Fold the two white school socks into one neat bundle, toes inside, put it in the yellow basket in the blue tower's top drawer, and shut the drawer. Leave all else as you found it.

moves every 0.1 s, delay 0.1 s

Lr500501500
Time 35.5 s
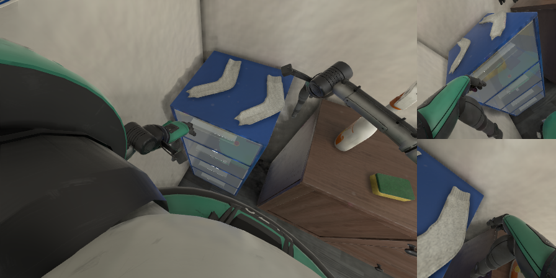C561 R580617354499600500552501585096t515488623i521606624m504606625r487607622l472604602e595560252 L474629320500600501448500415096t515512623i521394624m504394625r487393622l472396602e409578232 E531558

R501497496500498500500t500506501i500494501m500494500r500494500l500496502 L501500499501500499500t500494501i500506501m500506500r500506500l500504502
R501494491500496500500t500511501i500489501m500488500r500488500l500491504 L501501497503501497500t500489501i500511501m500512500r500512500l500509504
R502489482500492501500t500511501i500488501m500488500r500488500 L503503493507501495500t500488501i500512501m500512500r500512500
R504484473500488501500t500512500i500488500m500488500r500488500l500496502 L504505490510501493500t500488500i500512500m500512500r500512500l500504502
R506480466500485501500t500512500i500489500m500488500r500488500l501494503 L504506488513502491500t500488500i500511500m500512500r500512500l501506503
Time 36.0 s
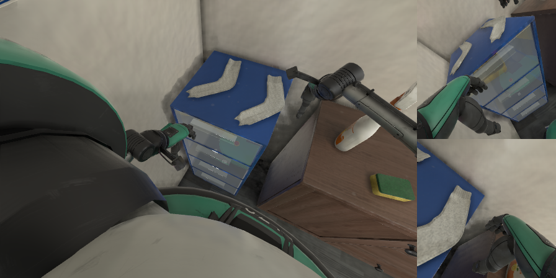C561 R581613346499600500542501591075t515501624i521591626m504592625r488592622l472596606e602559245 L476630317507599510447512416075t515498624i521409626m504408625r488408622l472404606e409573225 E531558

R506478462499483501500t500512500i500490500m500488500r500488500l501489503 L505506487514502490500t500488500i500510500m500512500r500512500l501511503e495476481
R506477462499482501500t500512500i500489500m500488500r500488500l500485502 L505506487514502489500t500488500i500511500m500512500r500512500l501515502
R506477463499482502500t500511500i500489500m500488500r500488500l500487500 L505507488514502489500t500494500i500503500m500501500r500505500l500509500
R505477462499482502500t500509500i500488500m500488500r500488500l500489500 L505507488514502489500t501480497i500510499m500505499r500504500l500506500
R506476462500483502500t500509500i500494500m500495500r500495500l500494500 L506507488514502489500t500499500i500503500m500503500l500502500
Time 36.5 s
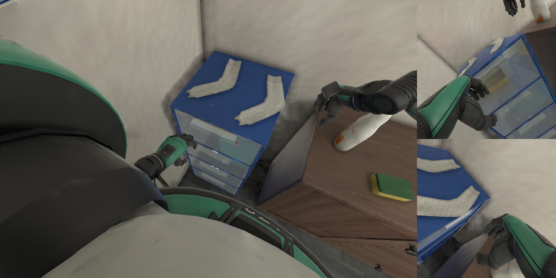C561 R584601326498600499511501599038t515519624i521573626m504572625r488572622l472577609e614552224 L479633312526590534449543425043t515480624i521423625m504421625r488422622l473420609e408563217 E531558

R506477462500483502500t500502500i500495500m500495500r500496500l500495500 L505506488515502489500t500494499i500506499m500505499l500502500
R506477462499482501500t500503500l500496500 L504504488515502489500t499507501i500499500m500501500
R505477462499482501500t500504499i500496499m500498499 L502500489514502489500
R505476462499482502500t501517496i500490498m500496499 L500497490514503489500
R506477462499482502500t500503500i500498500m500499500 L499496490514503489500i500499500
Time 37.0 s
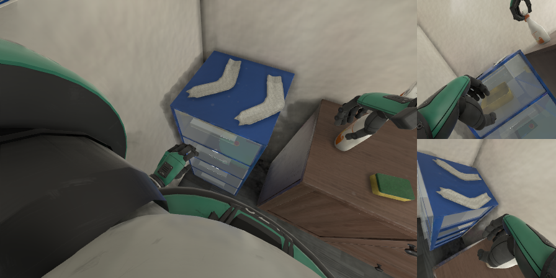C561 R586589306496600498479501598021t515529623i521564625m504567625r488568622l472570609e619543203 L481634306544571555458570443042t515481624i521425625m504424625r488424622l473422609e409563217 E531558

R506477462499482501500t501509498i500496499m500497499 L499496489514502489500e496507509
R506477463499483501500t499493502i500505501m500502501 L499495490514502490500e498509509
R505478465499484502500 L499495491514502490500
R504482471499486502500m500502501 L500496490513503490500
R504488479499490501500 L500496490513503490500
